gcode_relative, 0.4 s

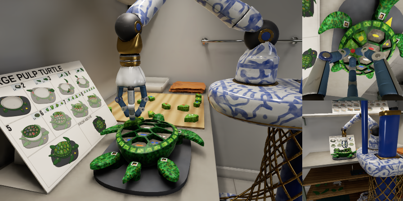R 464 285 926, 0 -1 -100, -97 23 0, 17, tips 0 -16 147, 14 8 147, -15 9 147. Base. Camera 272 847 1149, 22 -93 -29, -97 -23 -1

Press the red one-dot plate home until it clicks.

G91 G1 X0.2 Y-0.2 Z-5.4 A0.0 B0.0 C0.0 S1.3
M100 (thumb) 0.0 7.1 -0.1
M100 (index) -5.5 -2.9 0.2
M100 (middle) 5.5 -3.2 0.2
